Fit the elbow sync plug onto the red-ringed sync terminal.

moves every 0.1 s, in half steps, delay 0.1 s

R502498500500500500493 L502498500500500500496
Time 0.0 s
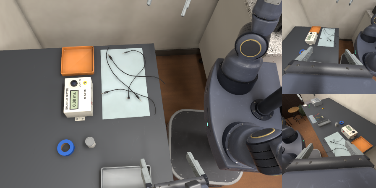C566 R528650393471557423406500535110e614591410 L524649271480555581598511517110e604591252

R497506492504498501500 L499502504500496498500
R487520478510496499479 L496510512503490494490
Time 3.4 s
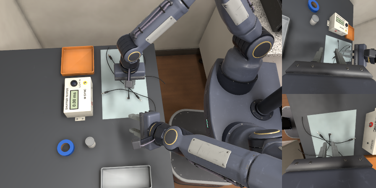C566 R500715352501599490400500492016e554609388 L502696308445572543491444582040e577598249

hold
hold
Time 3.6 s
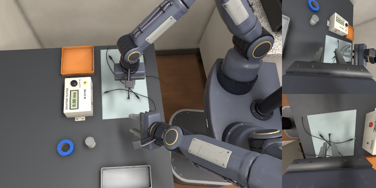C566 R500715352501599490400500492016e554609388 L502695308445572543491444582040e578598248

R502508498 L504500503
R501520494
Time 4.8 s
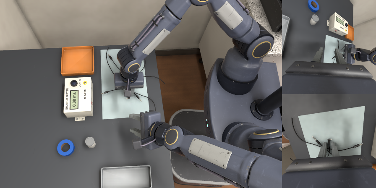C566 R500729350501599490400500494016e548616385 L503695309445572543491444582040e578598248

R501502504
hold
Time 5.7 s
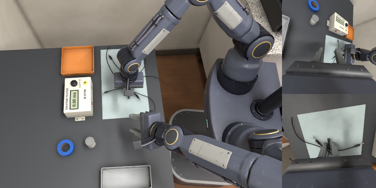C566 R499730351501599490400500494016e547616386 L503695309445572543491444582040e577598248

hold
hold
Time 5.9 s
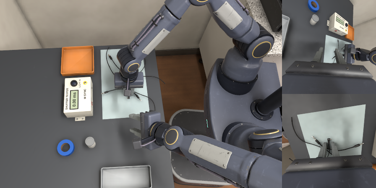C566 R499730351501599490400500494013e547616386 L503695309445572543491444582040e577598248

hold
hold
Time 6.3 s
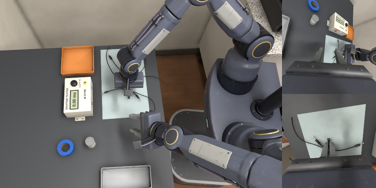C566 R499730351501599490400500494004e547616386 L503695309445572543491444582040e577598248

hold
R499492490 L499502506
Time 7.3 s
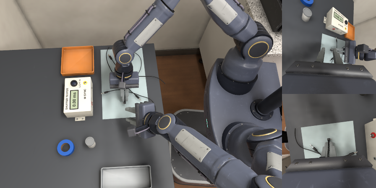C566 R495727342503591459400500493004e545622398 L499702320446572543491444582022e563608244

R481494491462498497500 L485522538500500500496
R479494493462498497500 L485526536
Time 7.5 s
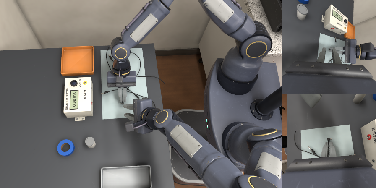C566 R493726341504587450400500492004e543628405 L497704323445572543491444582022e557612244

R480494495464498499500 L485526534500500500497
R482494496462498499500 L483526534
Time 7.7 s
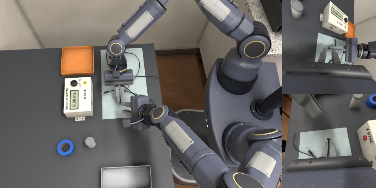C566 R490726340506577436400501491004e542634411 L495708328446572543491444582015e552615246

R482492498464498497500 L482526532
R482492500466498498500e495576538 L482526528
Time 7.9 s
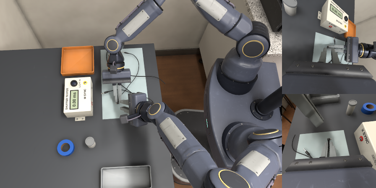C566 R488725340507567426400500491004e541641416 L492711332446572543491444582015e547619247

R484492500466500500500 L485524522
R488494502474500499500 L490518515
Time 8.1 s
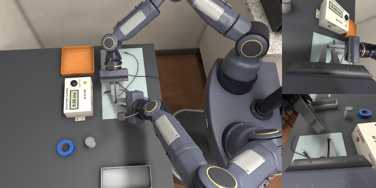C566 R486724340508557418401500490004e540649420 L490714334446572543491444582015e543623249

R494494501484500500500 L493510509
R498498500492500501500 L497504504
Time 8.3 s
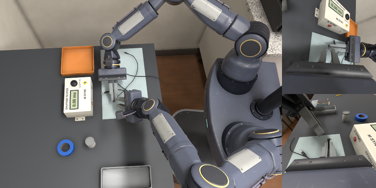C566 R484724340509549413400500490004e540655423 L489715336446572543491444582015e541626251

hold
hold
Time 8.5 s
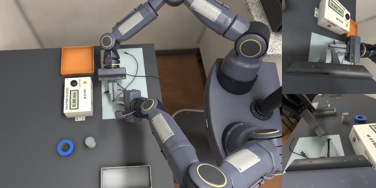C566 R484724340508547412400499490004e540657424 L489716336445572543491444582015e540627251

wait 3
R503498496
hold
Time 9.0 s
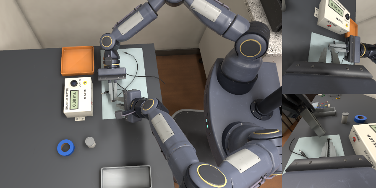C566 R484724340508547412400499490004e540658424 L489716336446572543491444582015e540627251

hold
hold
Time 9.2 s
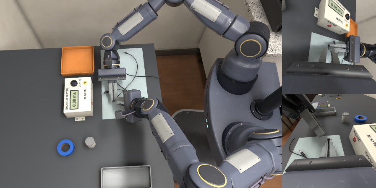C566 R484724340508547412400499490004e540657424 L489716336446572543491444582015e540627251

L497506504500500502500
L491512509
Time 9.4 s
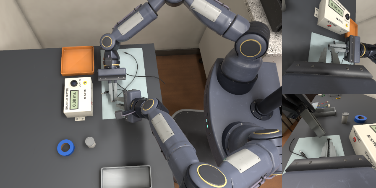C566 R484724340508547412400499490004e540657424 L489716336445572543491444582015e540627251

L489512509500502502500
L493510507
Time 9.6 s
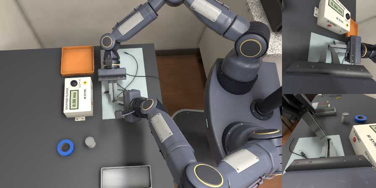C566 R484724340508547412400499490004e540657424 L487717337445571543492444582015e538629251

L495508505
L496506503
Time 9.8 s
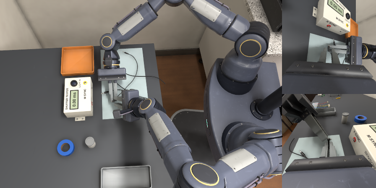C566 R484724340508547412400499490004e540657424 L486719338445571544493444583015e537630252

L498504502
L500502502
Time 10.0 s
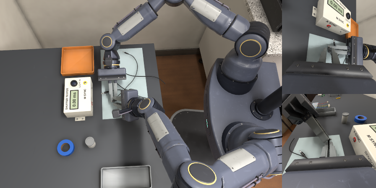C566 R484724340508547412400499490004e540657424 L486719338445571544493444582015e537631252

hold
hold
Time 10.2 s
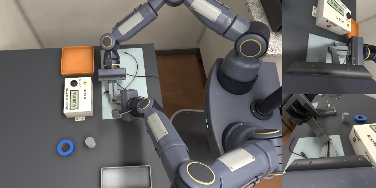C566 R484724340508547412400499490004e540657424 L485720339445571544493444582015e536631253

L502498498500500500485
hold
hold
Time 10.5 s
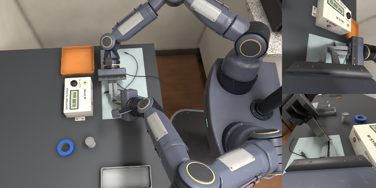C566 R484724340508547412400499490004e540657424 L485720339445571544493444583015e536631253

hold
hold
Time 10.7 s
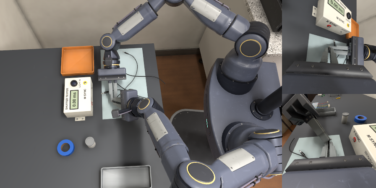C566 R484724340508547412400499490004e540657424 L485720339445571544493444583007e536631253

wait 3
R500498498500500500518
hold
hold
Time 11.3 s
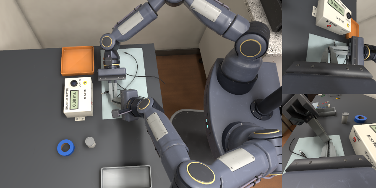C566 R484724340509547412400499490004e540658424 L485720339445571543493444583006e536631253

R502500500
hold
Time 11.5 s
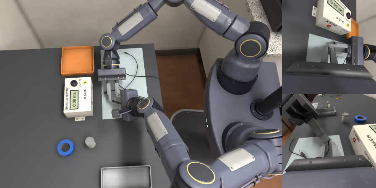C566 R484723340509547412401500490018e540658423 L485720339445571544493444583006e536631253

hold
R501494506
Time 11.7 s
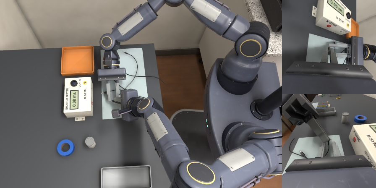C566 R484724340509547412400500490022e540658423 L485720339445571544493444583006e536631253

R501484520
R500474534 L494500499
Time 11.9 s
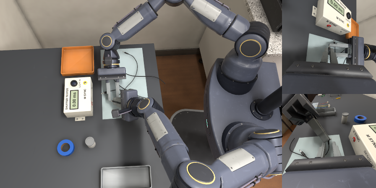C566 R484723340509547412400500490022e540657424 L485720339445571544493444583006e536631253

R499464540 L480504499498500500500
R497458542 L466508498496500499500
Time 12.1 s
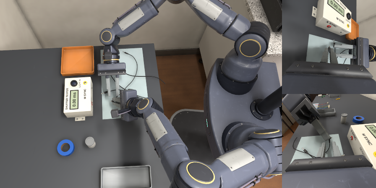C566 R484720345508547412400499490022e542656425 L484720339445571543493444583006e536631253

R499454542 L460508497494500499500
R500458532 L458506497494500499500
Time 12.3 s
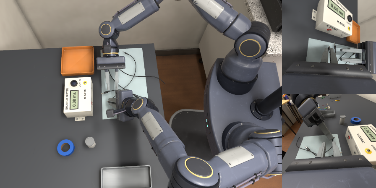C566 R483715350508547412400500490022e543653427 L480721338446573542492446584006e535631255

R501470520 L462502497496498499500
R501482510 L468502496496498499500e493502519
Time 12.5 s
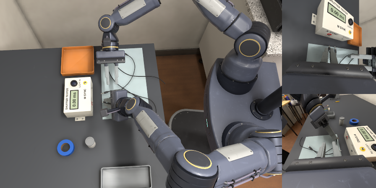C566 R483711353508547412400499490022e545650428 L475722338446574541492447585006e535630258

L474502495e496502518
R502496498 L480500497496500501500e498498518
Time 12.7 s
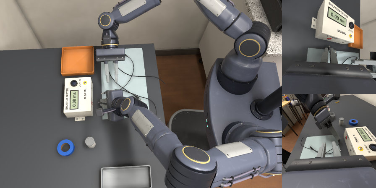C566 R483710354508547412400500490022e546649429 L472722338446574539491449585006e534630261

L484498498
L490498499
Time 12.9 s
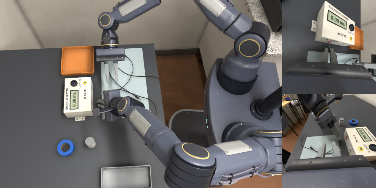C566 R483710354509547412400500490022e546649429 L470722337446575538492450586006e534630262

R502500500 L494500497
L498500498
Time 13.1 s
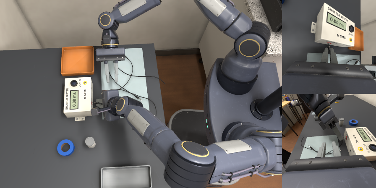C566 R483710354508547412400500490022e546649429 L469722337446575538492450586006e534630263

L500500498
hold
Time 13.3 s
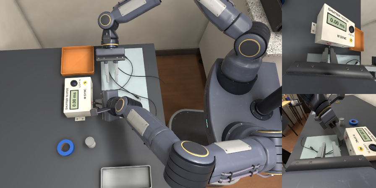C566 R483710354509547412400500490022e546649429 L468723337445575538492450586006e534630263

hold
hold
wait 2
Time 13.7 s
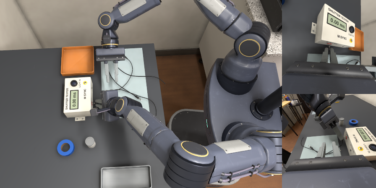C566 R483710354508547412400500490022e546649429 L468723337445575538492450586006e534630263

L502500498500500498500
hold
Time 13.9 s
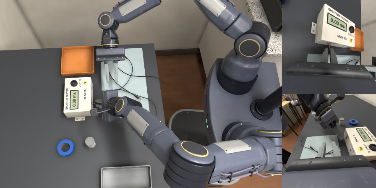C566 R483710354509547412400500490022e546649429 L468723337446575538492450586006e534630263

L500498500
hold
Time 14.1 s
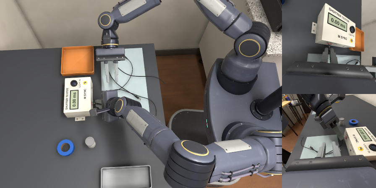C566 R483710354509547412400500490022e546649429 L468723337446575538491450586006e534629264

L500498500
hold
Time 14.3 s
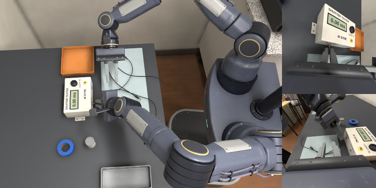C566 R483710354509547412400500490022e546649429 L468723337446575538491450586006e534629264

L500500500
hold
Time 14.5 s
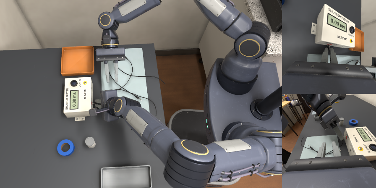C566 R483710354509547412400500490022e546649429 L467723337446575538491450586006e534629264

hold
L500498498
hold
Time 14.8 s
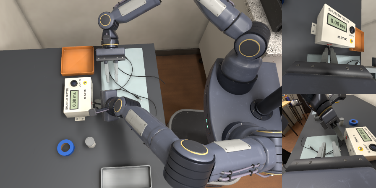C566 R483710354509547412400500490022e546649429 L467723337446575538491450586006e534630264

L498498498
hold
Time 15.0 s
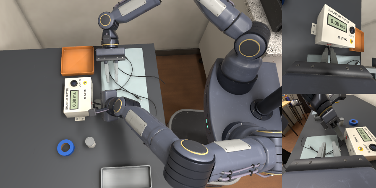C566 R483710354508547412400500490022e546649429 L467723337446575538491450586006e534630264

L498498500
L498500500
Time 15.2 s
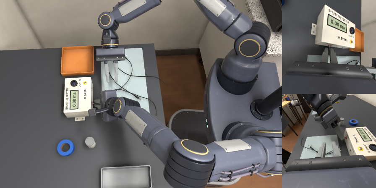C566 R483710354508547412400500490022e546649429 L467723337446575538491450586006e534629264

hold
hold
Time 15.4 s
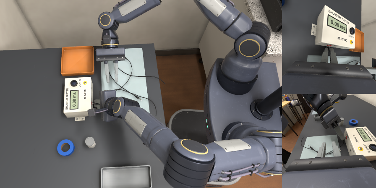C566 R483710354508547412400500490022e546649429 L466723337446575538491450586006e534630264

L496500499
L492500499
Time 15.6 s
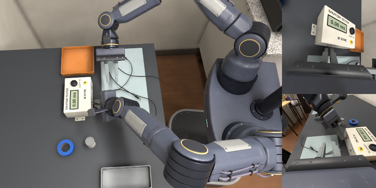C566 R483710354508547412400500490022e546649429 L466723337446575538491450586006e534630264

L490500499
L488498498
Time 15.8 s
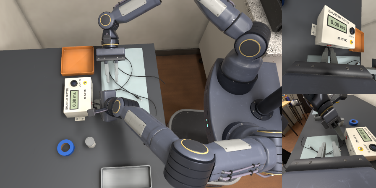C566 R483710354508547412400499490022e546649429 L466723337447575538491450586006e534630264

L486498500
L484498500
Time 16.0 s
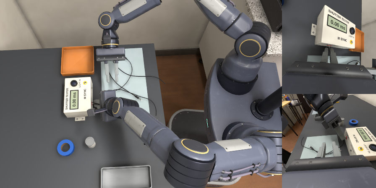C566 R483710354508547412400499490022e546649429 L466723337447576539491450586006e534630265

L486498500499498504500
hold
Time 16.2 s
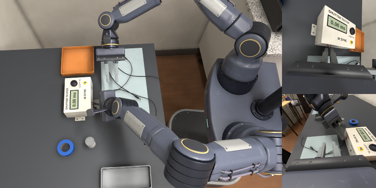C566 R483710354508547412400499490022e545649428 L466723337447576538491450586006e534630265

hold
L490498499
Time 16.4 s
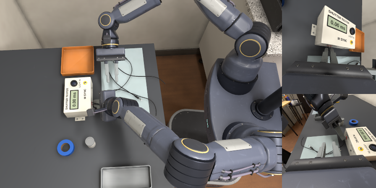C566 R483710354508547412400499490022e545649428 L466723337447576538491450586006e534630265

L496498499
L498498500
